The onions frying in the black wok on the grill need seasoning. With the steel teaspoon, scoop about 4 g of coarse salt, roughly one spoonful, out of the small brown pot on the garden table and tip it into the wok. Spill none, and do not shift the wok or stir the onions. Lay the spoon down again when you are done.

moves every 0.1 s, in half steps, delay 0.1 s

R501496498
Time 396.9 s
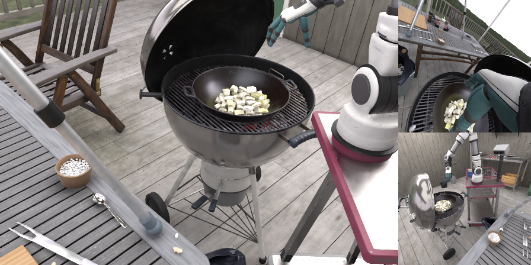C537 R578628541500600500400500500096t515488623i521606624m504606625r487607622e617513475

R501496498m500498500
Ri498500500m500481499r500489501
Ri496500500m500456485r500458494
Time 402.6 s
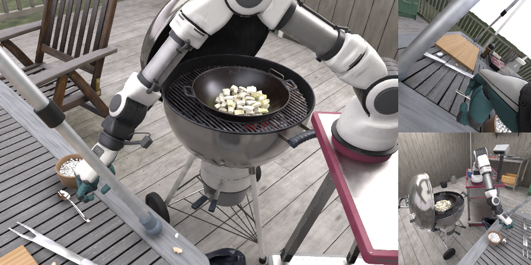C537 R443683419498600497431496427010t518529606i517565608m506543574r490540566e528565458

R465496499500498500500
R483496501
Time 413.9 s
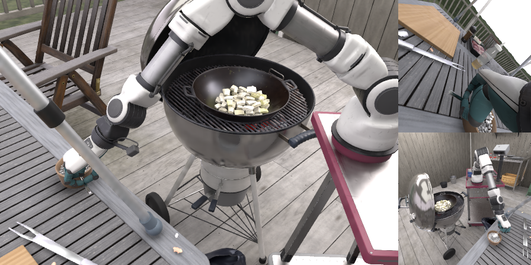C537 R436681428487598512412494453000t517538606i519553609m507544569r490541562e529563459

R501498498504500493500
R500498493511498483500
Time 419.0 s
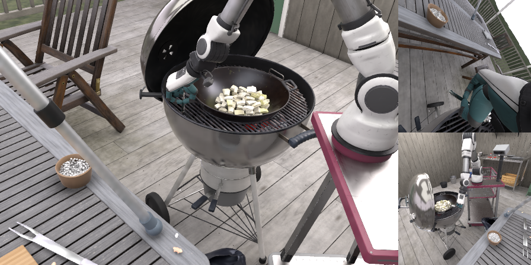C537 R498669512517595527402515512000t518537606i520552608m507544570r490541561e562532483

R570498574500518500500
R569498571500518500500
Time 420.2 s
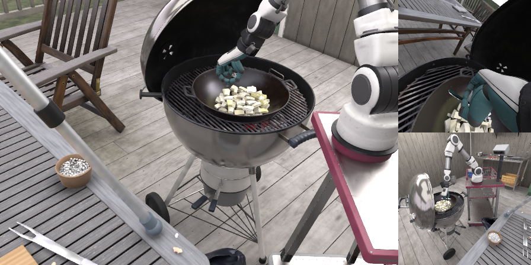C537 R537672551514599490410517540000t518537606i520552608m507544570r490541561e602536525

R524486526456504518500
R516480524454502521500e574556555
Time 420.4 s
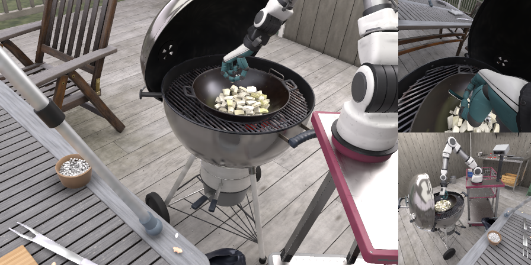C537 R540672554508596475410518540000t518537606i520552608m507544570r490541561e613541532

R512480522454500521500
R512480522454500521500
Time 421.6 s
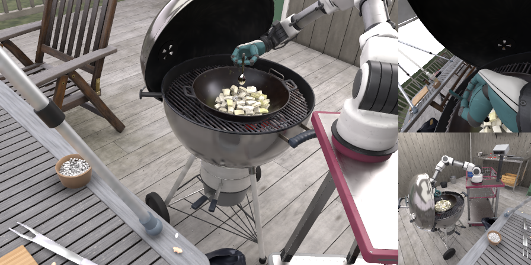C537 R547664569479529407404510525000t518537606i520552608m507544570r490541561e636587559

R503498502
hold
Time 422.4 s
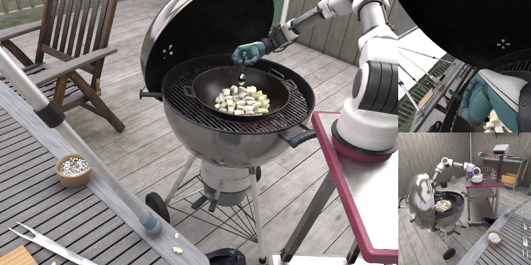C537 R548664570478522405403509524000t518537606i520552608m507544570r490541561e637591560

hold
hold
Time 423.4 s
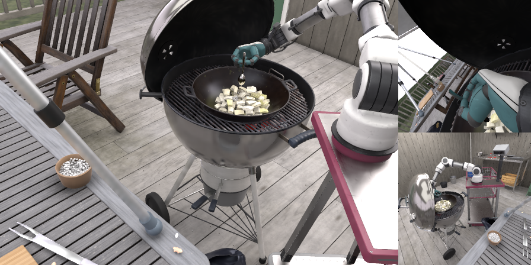C537 R547664570478523405403509524000t518537606i520552608m507544570r490541561e636591560

hold
hold
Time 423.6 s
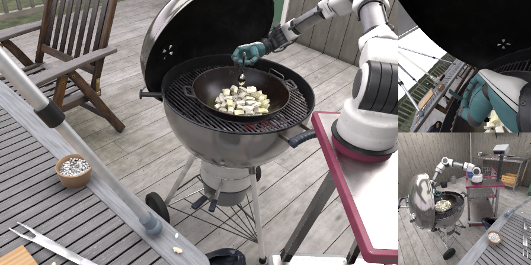C537 R547664570478523405403509524000t518537606i520552608m507544570r490541561e636591560

hold
hold
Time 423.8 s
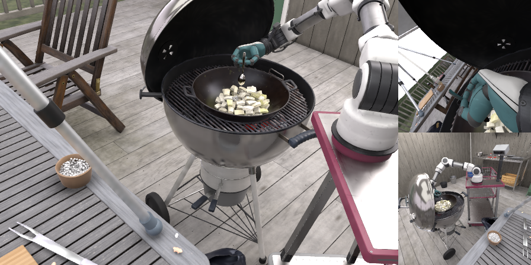C537 R547664570478523405403509524000t518537606i520552608m507544570r490541561e636591560

hold
hold
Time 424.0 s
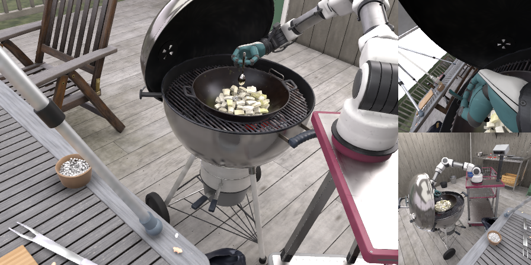C537 R547664570478523405403509524000t518537606i520552608m507544570r490541561e636591560

hold
hold
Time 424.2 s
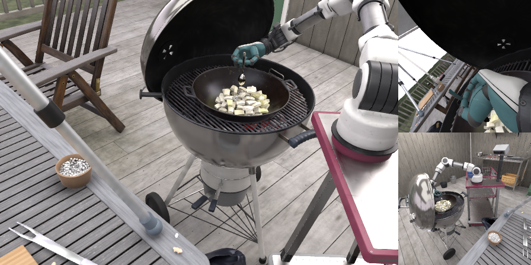C537 R547664570478523405403509524000t518537606i520552608m507544570r490541561e636591560

hold
hold
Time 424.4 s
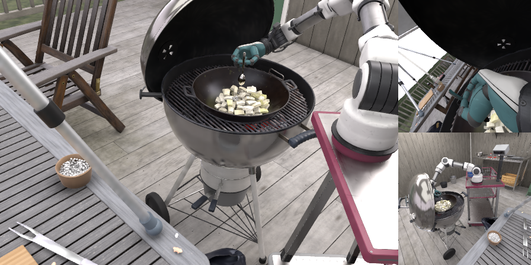C537 R547664570478523405403509524000t518537606i520552608m507544570r490541561e637591560

R494492491
R486490484506496499500
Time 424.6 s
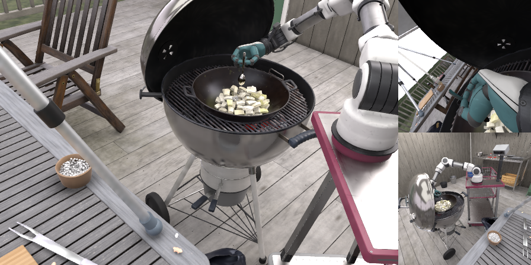C537 R547664570478523405403509524000t518537606i520552608m507544570r490541561e636591560

R472484473510492499500
R457480464514490497500
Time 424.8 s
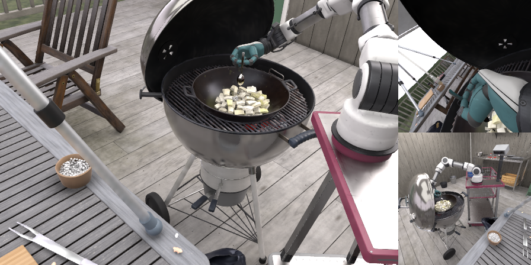C537 R546663568480524405403509523000t518537606i520552608m507544570r490541561e635590560

R439474450519486495500
R424468436524482496500
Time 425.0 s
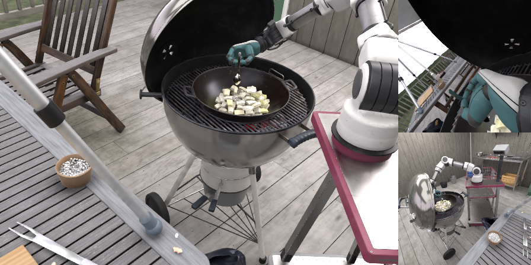C537 R540661563485531406402509519000t518537606i520552608m507544570r490541561e629583559

R415468424526480495500
R407468414528478496500
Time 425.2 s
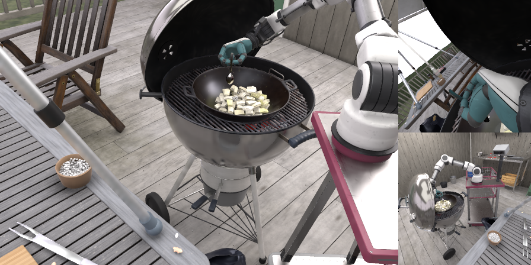C537 R533659558490537408401509514000t518537606i520552608m507544570r490541561e626580558

R409474411530478497500
R413480406531478500500
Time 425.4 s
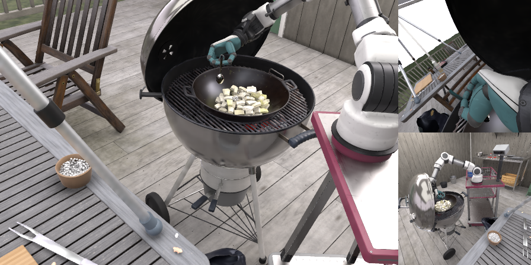C537 R524656549498547412401509507000t518537606i520552608m507544570r490541561e617574556

R416484401531478500500
R418490397529478502500
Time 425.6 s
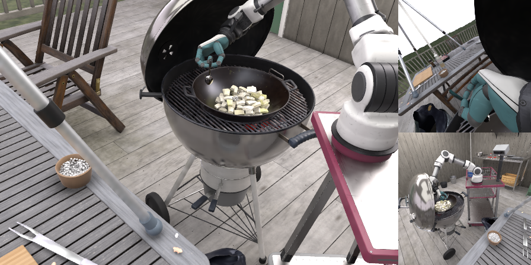C537 R514655540506556418400509499000t518537606i520552608m507544570r490541561e608568552

R419492396528478503500
R425492397528480503500
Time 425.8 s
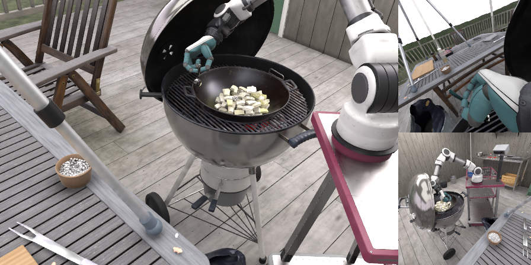C537 R505655528513565425401510492000t518537606i520552608m507544570r490541561e599564548

R431492391529480506500
R435492389528480508500
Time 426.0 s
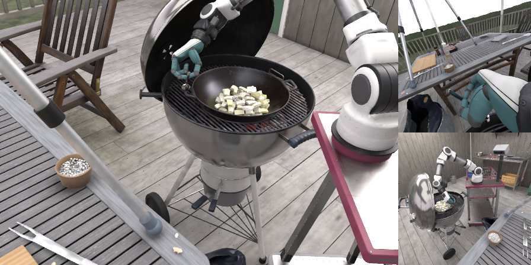C537 R495654514518575436402510483000t518537606i520552608m507544570r490541561e586558540

R439492387526480507500
R444494385525480509500
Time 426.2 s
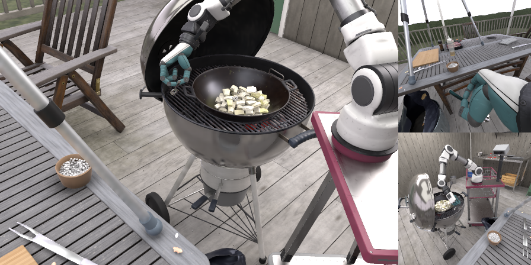C537 R489654505520580444403509478000t518537606i520552608m507544570r490541561e582556536

R447494380527480510500
R449496381526480511500
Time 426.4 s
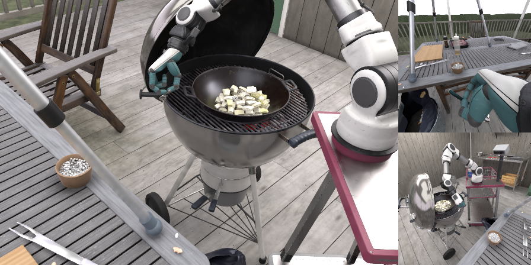C537 R483654493522586453405509471000t518537606i520552608m507544570r490541561e574553529

R449498381523480512500
R450500384525480513500
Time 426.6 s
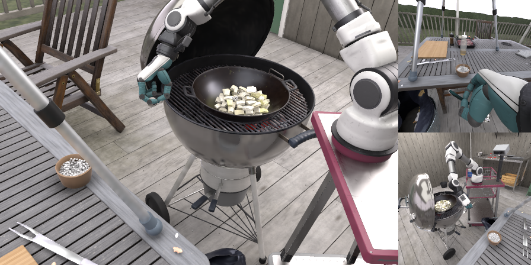C537 R477654480522591464407508464000t518537606i520552608m507544570r490541561e567550521

R451504382524480515500
R448508379523480516500
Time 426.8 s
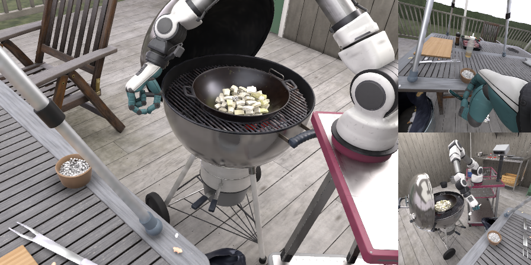C537 R471655469520594474410507458000t518537606i520552608m507544570r490541561e560548512

R450512384522480518500
R450512384522480518500
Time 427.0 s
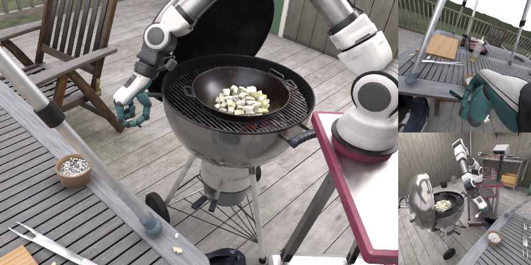C537 R465657455516597483413506451000t518537606i520552608m507544570r490541561e553548501

R451518382522478518500
R455524390522480518500
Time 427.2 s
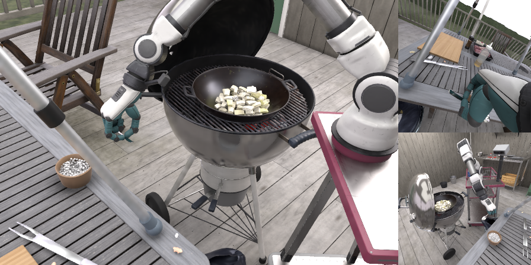C537 R458659440509599494418504443000t518537606i520552608m507544570r490541561e544549485

R458540396520482517500t500504498i500496498
R465556408516484517500
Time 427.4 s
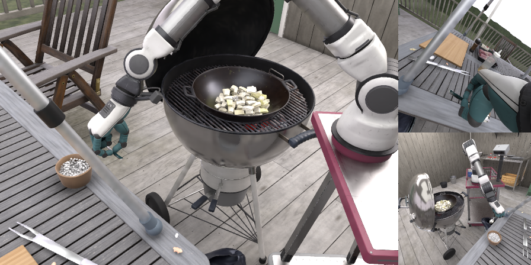C537 R454662431504600501421504439000t518537606i520552608m507544570r490541561e541550479

R474572428512488515500
R483582440510490511500
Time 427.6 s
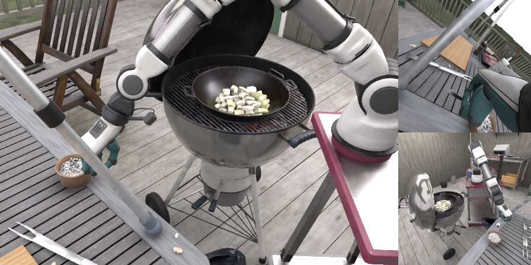C537 R449670419497600508426503433000t518537606i519552608m507544570r490541561e534557465

R490578463506494509500
R494574480502496504500
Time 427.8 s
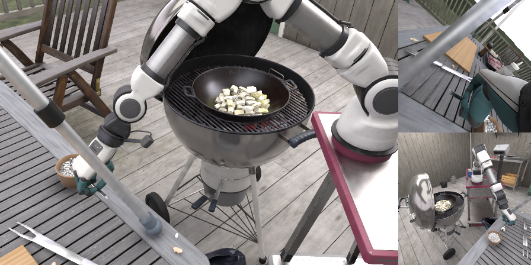C537 R447679414493599511428503431000t518537606i519552608m507544570r490541561e530562460

R495556492
R499540497
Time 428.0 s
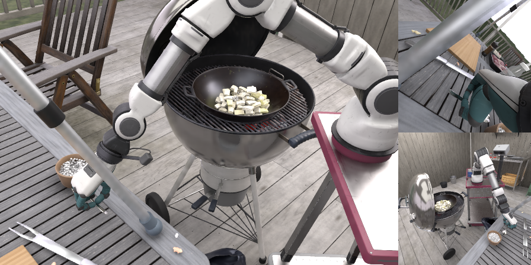C537 R446687413492599512428503430000t518537606i519552608m507544570r490541561e527568459

R501524498
R503514499
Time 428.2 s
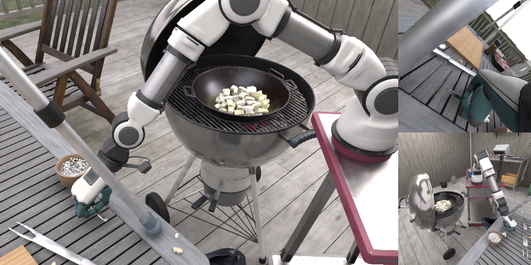C537 R446691412493599511428503430000t518537606i519552608m507544570r490541561e525570459

R503504499
hold
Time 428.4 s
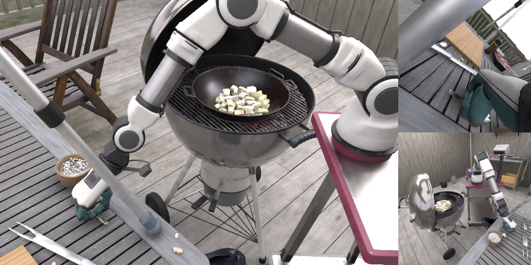C537 R446693412492599511428502430000t518537606i519552608m507544570r490541561e525570459

R501498498
hold
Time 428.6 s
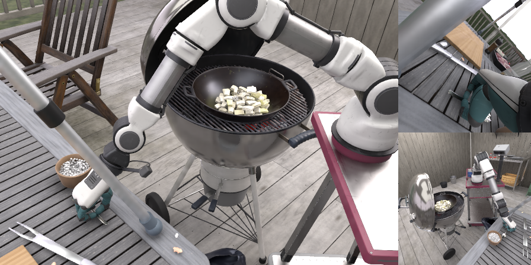C537 R446693412492599511428502430000t518537606i519552608m507544570r490541561e525570459

hold
hold
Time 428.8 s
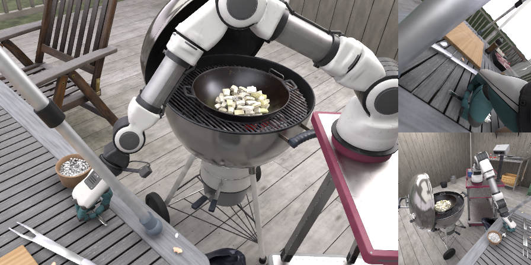C537 R446693412492599511428502430000t518537606i519552608m507544570r490541561e525571459

R502498501
hold
